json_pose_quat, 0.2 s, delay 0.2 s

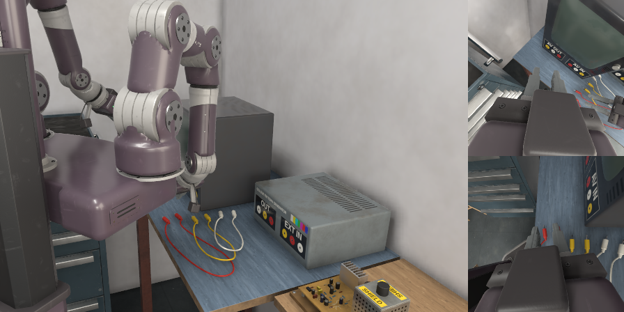R 347 -19 93, 32 65 -69, 90 -44 0, 27. L 402 194 266, 72 -8 -69, -11 -99 0, 26. Base. Camera -514 -676 585, 83 44 -33, 48 -88 3
{"right": {"position": [0.347, -0.019, 0.093], "rotation": [0.206, -0.780, -0.488, -0.334], "gripper": 0.027}, "left": {"position": [0.402, 0.194, 0.266], "rotation": [0.021, 0.918, -0.049, 0.393], "gripper": 0.026}, "base": [0.000, 0.000, 0.000]}

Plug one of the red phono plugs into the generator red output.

{"right": {"position": [0.344, -0.005, 0.046], "rotation": [0.206, -0.781, -0.486, -0.334]}}
